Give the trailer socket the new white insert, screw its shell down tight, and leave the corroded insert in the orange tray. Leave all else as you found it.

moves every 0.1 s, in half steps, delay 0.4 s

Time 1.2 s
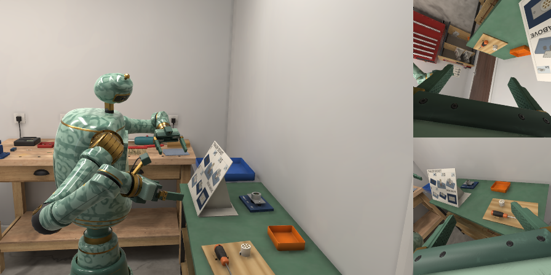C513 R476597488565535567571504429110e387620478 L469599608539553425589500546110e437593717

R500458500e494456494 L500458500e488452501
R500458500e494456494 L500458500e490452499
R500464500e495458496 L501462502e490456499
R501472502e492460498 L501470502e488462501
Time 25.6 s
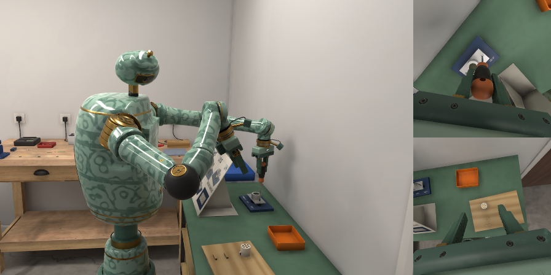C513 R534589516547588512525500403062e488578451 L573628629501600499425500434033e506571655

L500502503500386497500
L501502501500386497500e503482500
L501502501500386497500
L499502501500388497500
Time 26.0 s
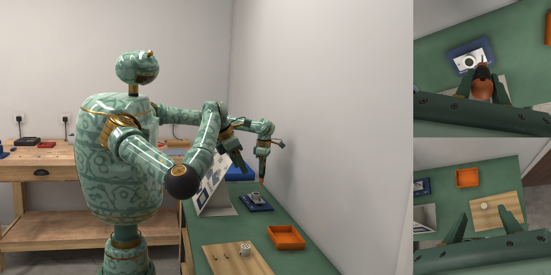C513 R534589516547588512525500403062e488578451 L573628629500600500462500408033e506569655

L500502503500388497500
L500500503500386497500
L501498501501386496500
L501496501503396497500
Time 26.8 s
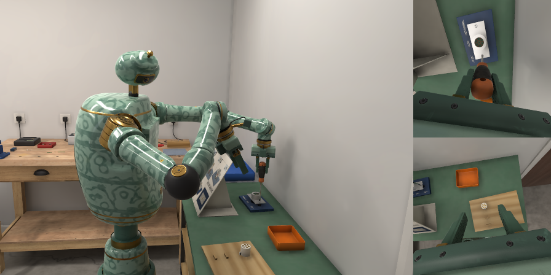C513 R534589516547588512525500403062e488578451 L573628629500600500598500479033e507563655

L499500499500608503500e499508501
L499500499500610503500
L500498500501612501500
L499498501501610501500
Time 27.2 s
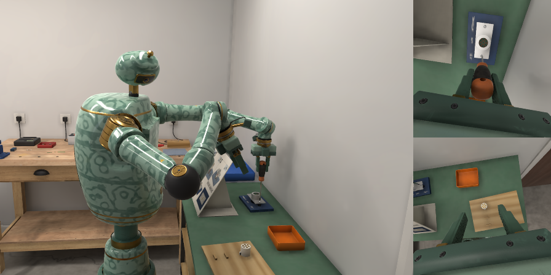C513 R534589517547588512525500403062e488578451 L573627629501600501600499502033e507562655

L499500501500610503500
L500500500500612503500
L499500499501612501500
L499498499501612501500
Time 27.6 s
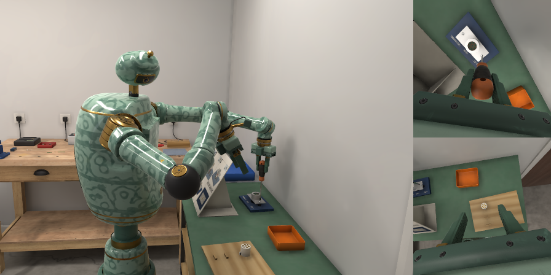C513 R534589516547588512525500403062e488578451 L573627629501600501568500427033e506565655

L499498499501610501500
L500498500501610501500e500506497
L500500500501612501500
L500498497500610500500
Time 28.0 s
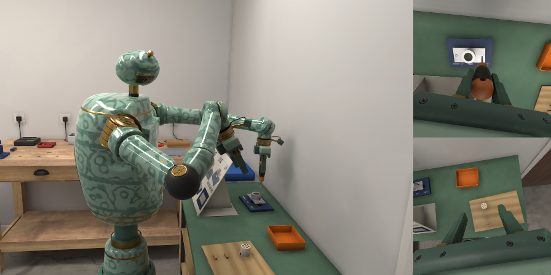C513 R534589517547588512525500403062e488578451 L573627629501600500489500401033e506568655

L499498499500610500500
L499500501501610501500
L500500500501612501500
L499498499501610501500
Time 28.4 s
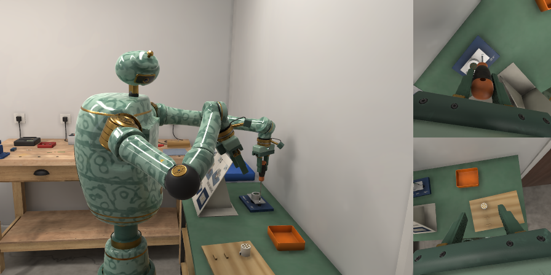C513 R534589517547588512525500403062e488578451 L573627629500600500424500435033e506570655

L499498499501612501500
L499498499501612501500e501502496
L499500499501610501500
L499500499499604501500
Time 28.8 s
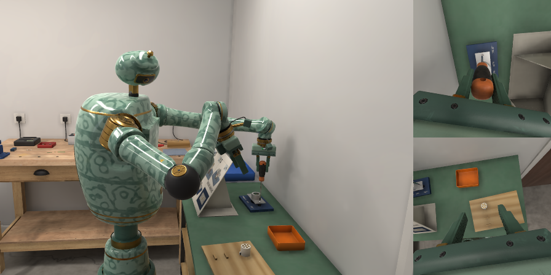C513 R534589517547588512525500403062e488578451 L573627629500600500403500524033e506573654

L499506499499564501500
L499510501500522500500
L499508501
hold
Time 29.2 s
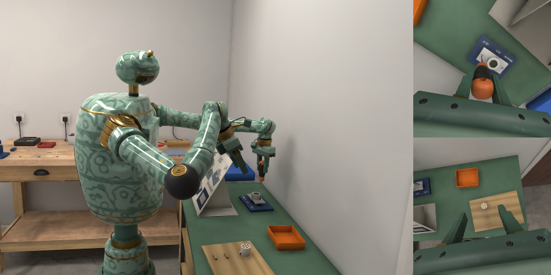C513 R534589516547588512525500403062e488578451 L573627629500600501455499589033e506575653

L500502500
hold
L500502500499492499500
L500502500500452497500
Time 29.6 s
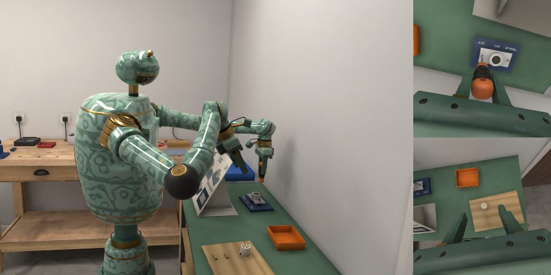C513 R534589517547588512525500403062e488578451 L573628629499600500482500598033e506576652

L500502500500410497500
L501502501499392499500
L501502501499388499500
L500502500500388497500
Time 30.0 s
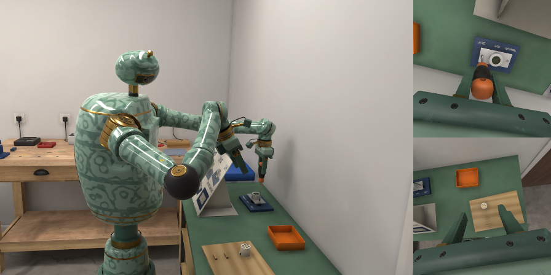C513 R534589516547588512525500403062e488578451 L573628629499600500475500597033e506576652

L499502501500388497500
L499502501500388497500
L501502501500388497500e500486506
L501502501499388499500
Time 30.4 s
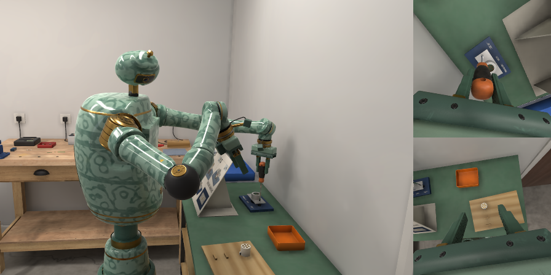C513 R534589516547588512525500403062e488578451 L573628629499600500413500549033e506575652

L500502503500388497500
L499502501500388497500
L500502503500388497500
L500502503500390497500
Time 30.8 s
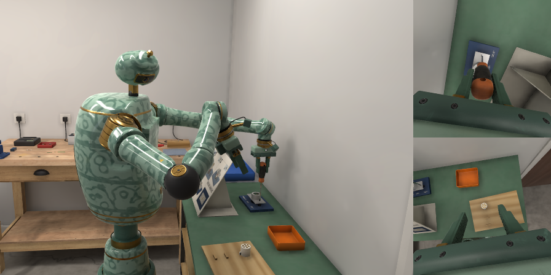C513 R534589516547588512525500403062e488578451 L573628629500600500406500467033e506573654

L499502501500388497500
L499502501500388497500e502484504
L501502501500390497500
L501502501500390497500
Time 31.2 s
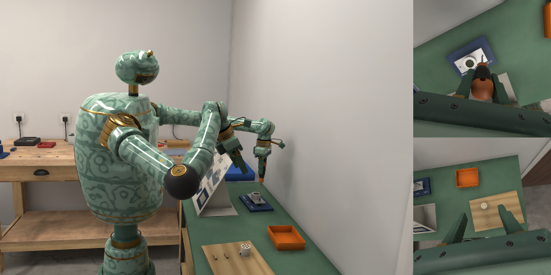C513 R534589516547588512525500403062e488578451 L573628629501600500462500407033e506570655

L500502500500390497500
L500502500500390497500
L501502501500390497500
L501500501500390497500
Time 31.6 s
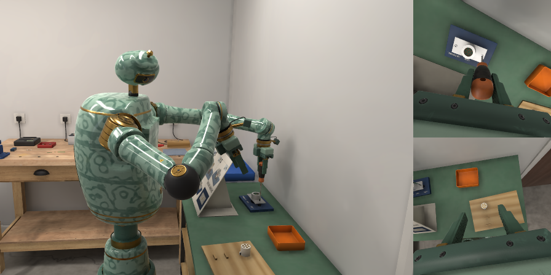C513 R534589516547588512525500403062e488578451 L573628629501600500545500411033e506567655

L500496503500396497500e503480500
L500492503501436499500
L500488500501488499500
L500490500501546499500
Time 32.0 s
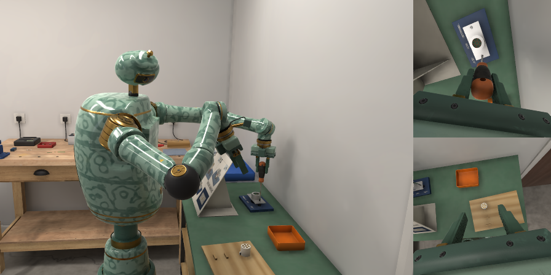C513 R534589516547588512525500403062e488578451 L573628628500600500597500474033e507565655

L500494500501590501500
L497500500501608501500
L499500499501612501500
L497500500500610503500
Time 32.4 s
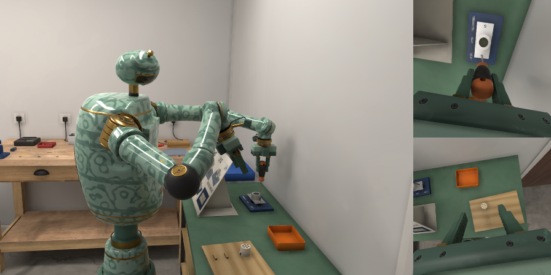C513 R534589517547588512525500403062e488578451 L573627629500600501600500505033e507562655

L500498500500610503500
L500498500501612501500
L499498499501612501500
L499500499501612501500e501506499
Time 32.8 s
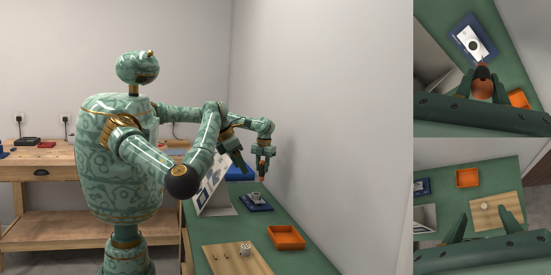C513 R534589517547588512525500403062e488578451 L573627629501600501572500431033e506565655

L500500500501610501500
L500498500501610501500
L499498499501610501500
L499500499501612501500
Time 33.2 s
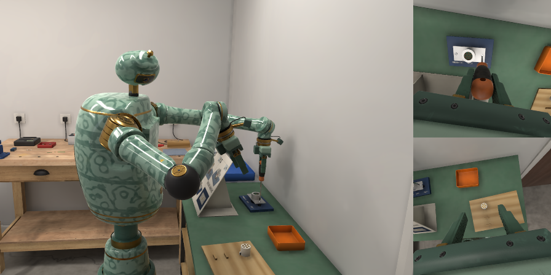C513 R534589517547588512525500403062e488578451 L573627629501600500495500400033e506568655

L500498500500612503500
L500498500500610503500
L500498500500610500500
L499500499500612500500
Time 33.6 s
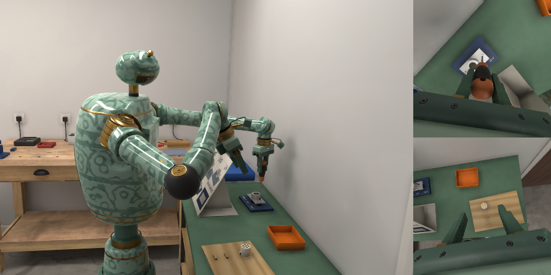C513 R534589517547588512525500403062e488578451 L573627629501600500421501438033e506570655

L497500500501612501500
L499498499501612501500
L499498499500612500500e501504499
L500500500500610500500
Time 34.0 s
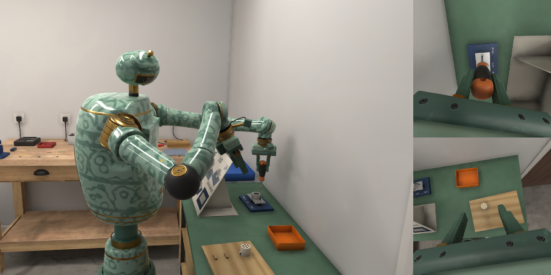C513 R534589516547588512525500403062e488578451 L573627629500600499402500519033e506573654

L499500501500604500500
L497506500500564500500
L499510499500522500500
L500508500
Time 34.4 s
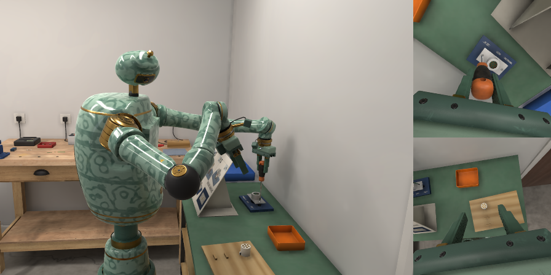C513 R534589516547588512525500403062e488578451 L573627629500600500450500587033e506575653

hold
hold
L500502500500452497500
L500502500500404497500
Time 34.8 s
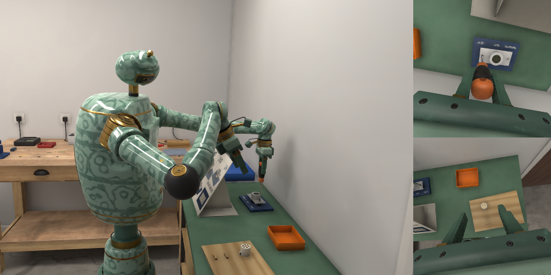C513 R534589517547588512525500403062e488578451 L573628629500600500487500599033e506577652

L500502500500388497500
L499502501499388499500
L500502503499386499500
L500502500499386499500
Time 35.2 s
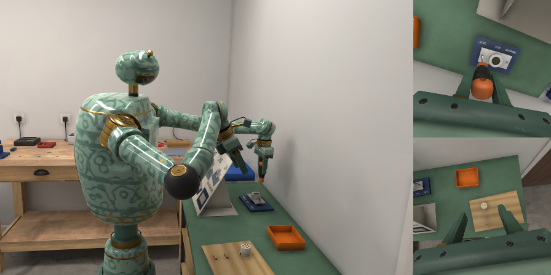C513 R534589516547588512525500403062e488578451 L573628629500600500464500593033e506577652

L500502500500386497500e499488507
L500502500500388497500
L499502501499388499500
L500502503499386499500
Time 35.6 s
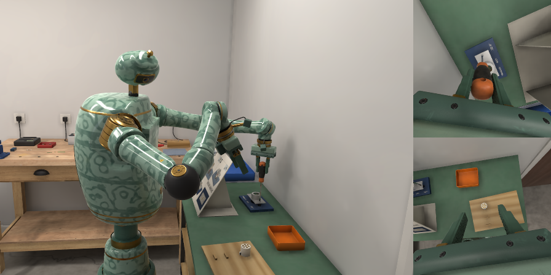C513 R534589517547588512525500403062e488578451 L573628629500600500406500533033e506575653

L500502500500388497500
L500502500500386497500
L500502503500388497500e500484506
L500502503497388497500
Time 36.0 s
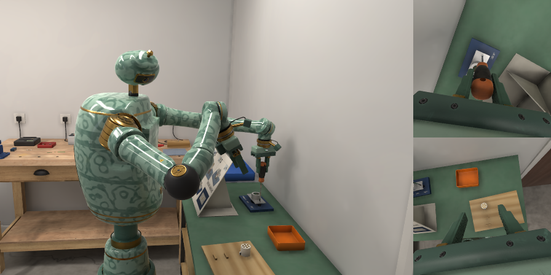C513 R534589516547588512525500403062e488578451 L573628629500600500413500451033e506573654

L500502503500388497500
L500502500500388497500
L500502500500388497500
L501502501500388497500
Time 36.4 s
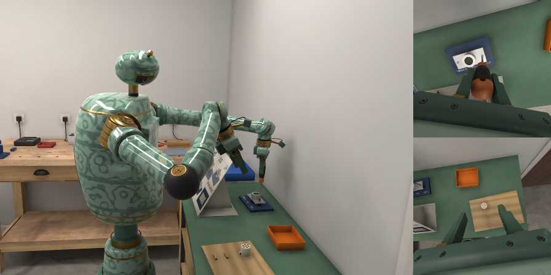C513 R534589516547588512525500403062e488578451 L573628629500600500480500402033e506570654

L501502501500388497500
L501502501500388497500
L501500501500388497500
L501496501501396496500e501480501
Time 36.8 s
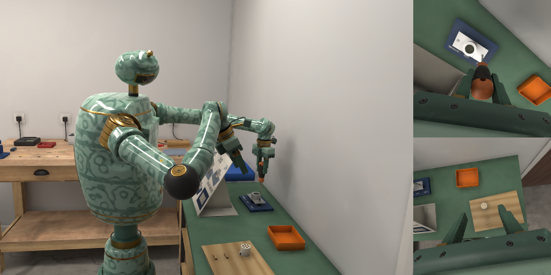C513 R534589516547588512525500403062e488578451 L573628629500600500561500421033e506568655

L499492501503436497500
L500488503501486499500
L500490500500544500500
L499494499500590500500
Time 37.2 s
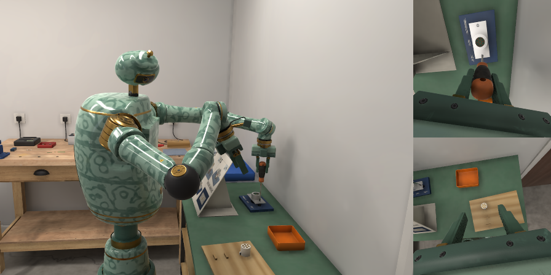C513 R534589516547588512525500403062e488578451 L573628629500600500599500484033e507565654

L499500499501610501500
L499500499500612503500
L500498500500612503500
L499500501501610501500
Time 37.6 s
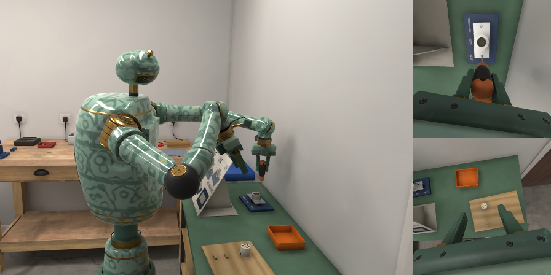C513 R534589517547588512525500403062e488578451 L573627629500600500600500498033e507563655

L499500499501610501500
L499498499501612501500
L500498500501610501500e497506500
L500500500501612501500
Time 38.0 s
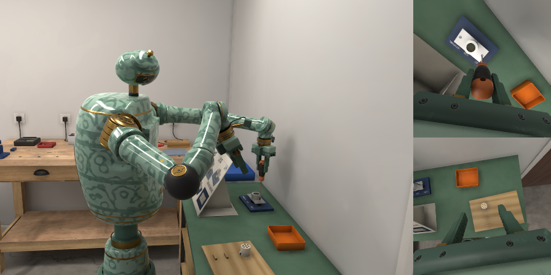C513 R534589516547588512525500403062e488578451 L573627629500600500556500417033e506567655

L499500499501612501500
L499498499501612501500
L500498500500610503500
L500498500500610503500
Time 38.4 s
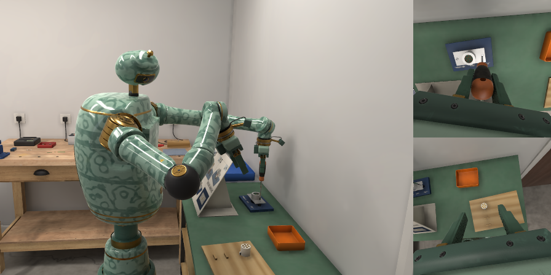C513 R534589516547588512525500403062e488578451 L573627629501600500474501403033e506569655

L500498500501610501500
L497500500500612500500
L499500499500612500500
L500498500501612501500
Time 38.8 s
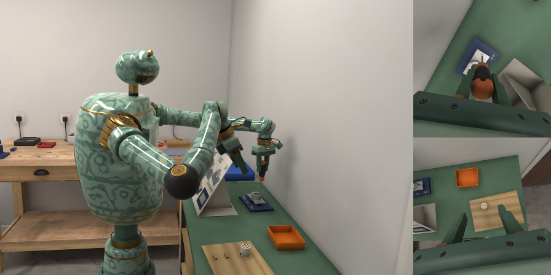C513 R534589517547588512525500403062e488578451 L573627629500600500410500456033e506572654

L499498499501612501500e500504497
L499498499500610500500
L499498501500610500500
L499500501500604500500
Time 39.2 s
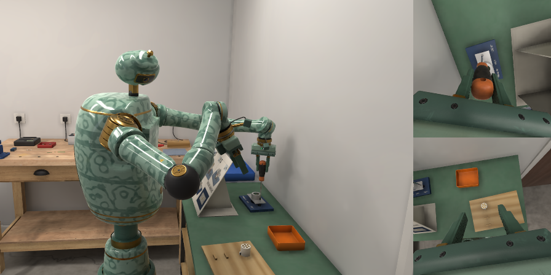C513 R534589517547588512525500403062e488578451 L573627629500600500408500540033e506575653

L499506499500566500500
L499512499
hold
L500508500500500500500
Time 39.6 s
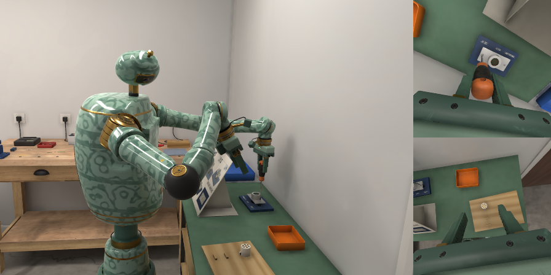C513 R534589517547588512525500403062e488578451 L573627629500600500459500591033e506576652

hold
hold
L499500501
L499494501
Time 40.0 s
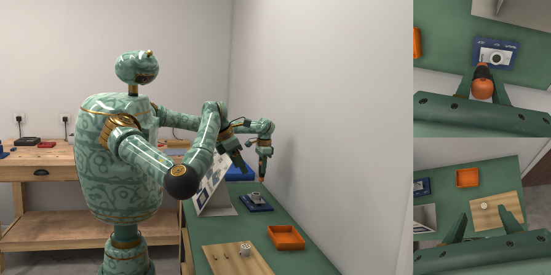C513 R534589516547588512525500403062e488578451 L573627629501600500487500599033e505578652

L499492501
L496494502
L497504500
L497512500
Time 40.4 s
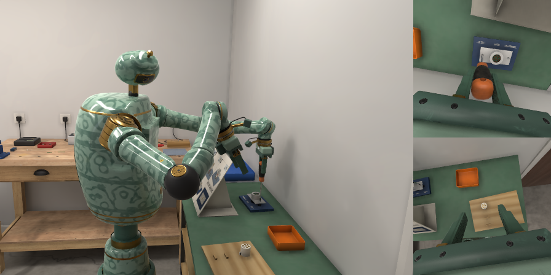C513 R534589516547588512525500403062e488578451 L573627629500600500488500599033e506578652

L500510500
hold
hold
hold
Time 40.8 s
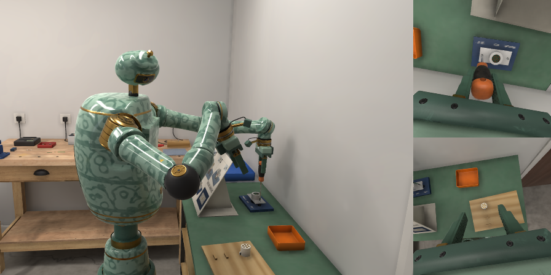C513 R534589516547588512525500403062e488578451 L573628629500600500487500599033e505578653

L499502501500452500500
L499502501500406500500
L499502501499390499500
L499502501499388499500
L499502501500388500500e502486504
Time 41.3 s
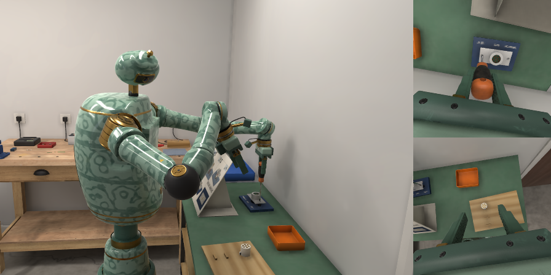C513 R534589516547588512525500403062e488578451 L573628629500600500488500599033e505578652

L500502500500388500500
L499502501500388500500
L499502501500388500500
L499502501500388500500
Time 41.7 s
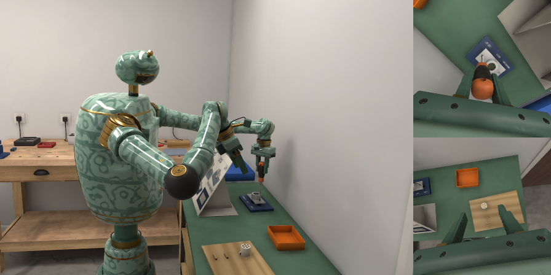C513 R534589516547588512525500403062e488578451 L573628629501600499429501570033e505577653

L499502501501390499500
L499502501501388499500
L499502504499388499500
L499502504499388499500
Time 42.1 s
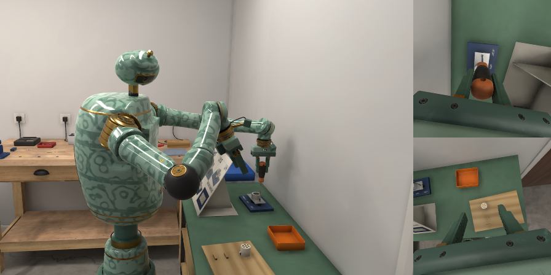C513 R534589516547588512525500403062e488578451 L573628629500600500402500481033e506574654

L499502501501390499500e501484501
L499502501501388499500
L499502501500388500500
L500502503500390500500
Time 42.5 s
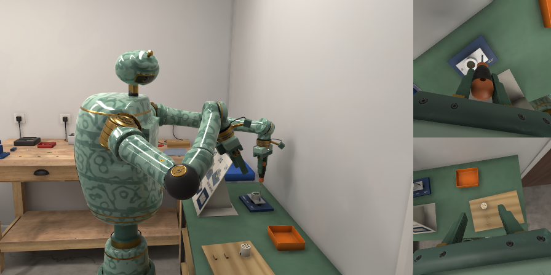C513 R534589516547588512525500403062e488578451 L573628629501600500450500413033e506572655

L499502501501390499500
L499502501501388499500
L499502501501388499500
L500500503501390499500
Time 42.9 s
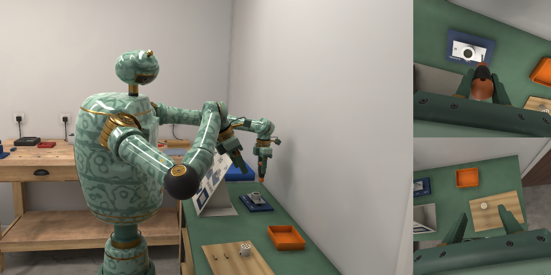C513 R534589516547588512525500403062e488578451 L573628629501600500533500406033e506569655

L500496503501398499500e500480500
L499492501501436499500
L499488501503488500500
L499490501501546501500
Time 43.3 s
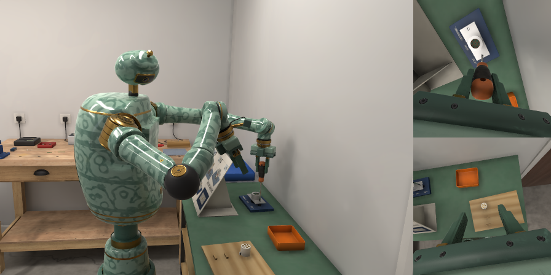C513 R534589516547588512525500403062e488578451 L572628629500600500588500453033e506566655

L499494499500590500500
L499500499500608500500
L499500501501610501500
L499500501500610503500
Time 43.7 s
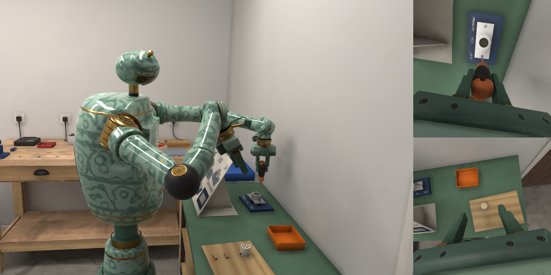C513 R534589517547588512525500403062e488578451 L572627629500600501600500509033e506564655

L500498500500610503500
L499498499501612501500
L499498499501610501500
L500500500501612501500
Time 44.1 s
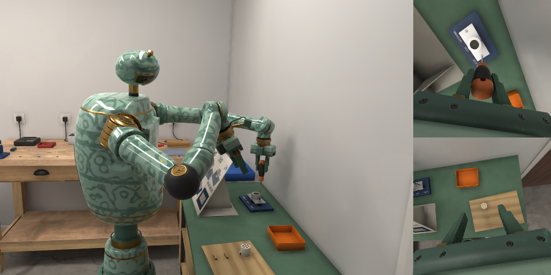C513 R534589517547588512525500403062e488578451 L572627629501600500584499446033e506567656

L500500500501612501500e499506499
L499498499501610501500
L499498499501610501500
L499500499501612501500
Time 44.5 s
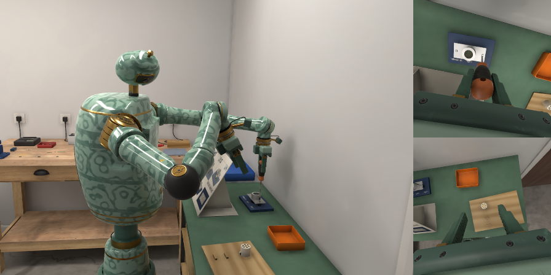C513 R534589516547588512525500403062e488578451 L572626629500600500505500400033e506570655

L500498500501612501500
L500498500501610501500
L500500500501612501500
L499498499499612501500
